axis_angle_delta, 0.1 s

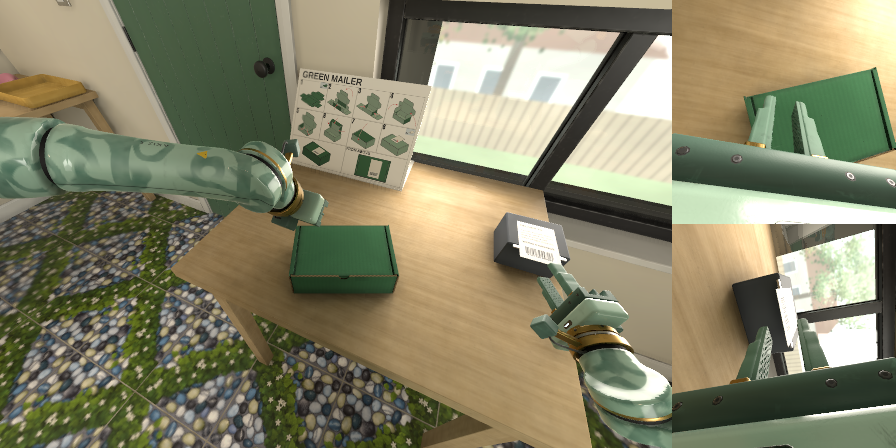R 456 -414 83, 98 -16 -14, 14 -4 99, 30. L 568 53 136, 51 -25 -82, -42 -91 1, 20. Base. Head 0 46. Camera 185 0 506, 70 0 -72, 0 -100 0

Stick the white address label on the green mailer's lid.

right position: -0.1 -0.3 -0.3; rotation: -0.85 -0.41 0.32 1.2
left position: 0.0 0.0 0.0; rotation: 0.77 -0.33 -0.55 0.1
base: 0.0 0.0 0.0
head: -0.1 0.1
